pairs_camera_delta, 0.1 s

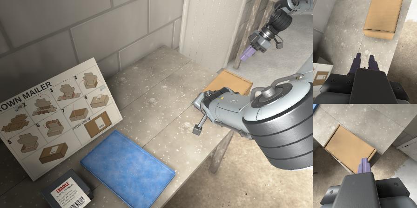R 404 -215 1110, -54 64 54, -12 -70 71, 0. L 168 15 887, -2 6 100, 76 65 -2, 26. Base. Camera 1630, 3 -67 -74

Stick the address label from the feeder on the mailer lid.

R: position x=+0 y=+13 z=+14 grip=+1 | L: position x=+0 y=+13 z=+14 rotation rx=+0.0 ry=+0.0 rz=+0.0 | base forward=+0 left=+0 turn_left=+0.0
